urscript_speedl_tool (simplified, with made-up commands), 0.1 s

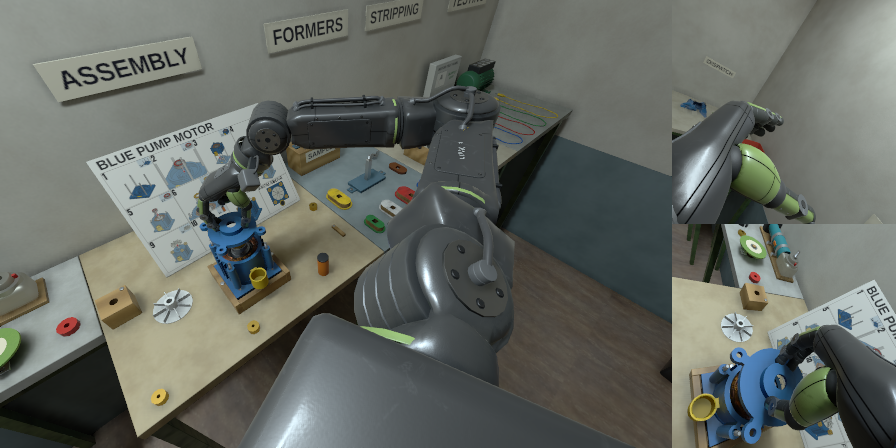R -208 416 414, -1 100 0, -100 -1 -1, 38, tips 16 23 124, 24 75 125, 7 77 125, -10 43 56, -22 42 51. L -516 17 -209, -75 16 64, 66 29 69, 96, tips 15 12 123, 21 -106 124, 4 -106 125, -13 -107 122, -28 -104 102. Base. Head -65 45. Camera 1428, 0 71 70, 100 0 0

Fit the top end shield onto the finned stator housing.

right: speedl(in_tool([0.001, -0.003, 0.080, 0.00, 0.00, 0.00]), a=5)
right: rq_move(192)
right: set_thumb([0.000, 0.000, 0.000])
right: set_index([0.000, 0.000, 0.000])
right: set_middle([0.000, 0.000, 0.000])
right: set_ring([0.000, 0.000, 0.000])
right: set_little([0.000, 0.000, 0.000])
left: speedl(in_tool([0.000, 0.000, 0.000, 0.00, 0.00, 0.00]), a=5)
left: rq_move(0)
left: set_thumb([0.000, 0.000, 0.000])
left: set_index([0.000, 0.000, 0.000])
left: set_middle([0.000, 0.000, 0.000])
left: set_ring([0.000, 0.000, 0.000])
left: set_little([0.000, 0.000, 0.000])
set_base([0.000, 0.000, 0.00])
set_head([0.00, 0.00])
